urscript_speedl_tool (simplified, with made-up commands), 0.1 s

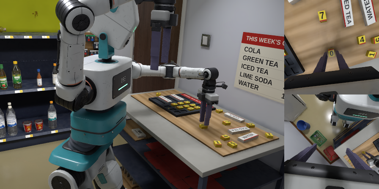R 68 160 839, 0 100 0, 31 0 95, 128. L 358 537 1227, 1 100 0, 30 0 -95, 37. Base. Camera 584, 2 31 95, 100 -5 0

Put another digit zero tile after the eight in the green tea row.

right: speedl(in_tool([0.000, 0.000, 0.000, 0.00, 0.00, 0.00]), a=5)
right: rq_move(0)
left: speedl(in_tool([0.001, -0.005, 0.050, 0.00, 0.00, 0.03]), a=5)
left: rq_move(182)
set_base([0.000, 0.000, 0.00])
